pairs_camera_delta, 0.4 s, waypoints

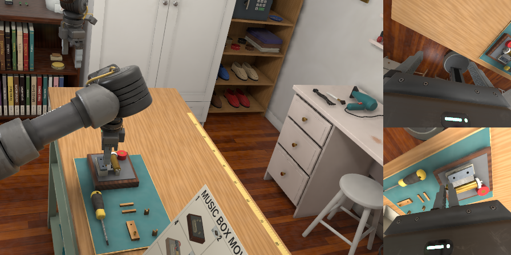R -270 101 1305, -20 84 51, -20 -54 82, 8. L -440 -256 1497, -20 84 51, 58 52 -63, 110. Base. Camera 910, 20 -84 -51

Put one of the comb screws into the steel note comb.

R: position x=-13 y=-1 z=+21 rotation rx=+0.9 ry=-3.7 rz=-2.2 grip=-8 | L: position x=+1 y=+0 z=-1 | base forward=+0 left=+0 turn_left=+0.0
